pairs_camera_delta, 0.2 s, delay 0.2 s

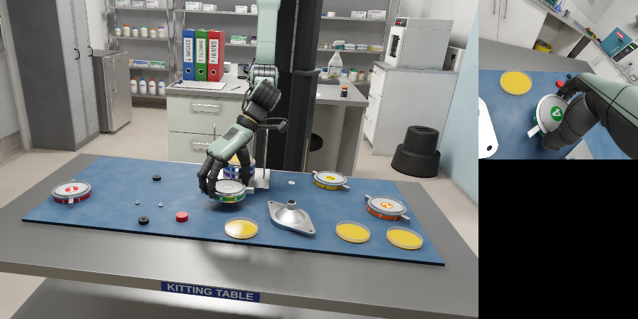R -31 71 992, -4 92 38, -83 18 -53, 92, tips 19 0 149, 31 111 150, 8 112 150, -14 50 69. Base. Camera 510, 4 -92 -38

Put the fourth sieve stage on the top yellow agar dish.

position x=+4 y=-52 z=-9 rotation rx=+0.7 ry=-15.7 rz=-6.4 grip=-15 thumb thumb_x=+0 thumb_y=+24 thumb_z=+0 index index_x=-1 index_y=-12 index_z=+1 middle middle_x=+0 middle_y=-11 middle_z=-1 ring ring_x=+0 ring_y=+2 ring_z=-2 | base forward=+0 left=+0 turn_left=+0.0
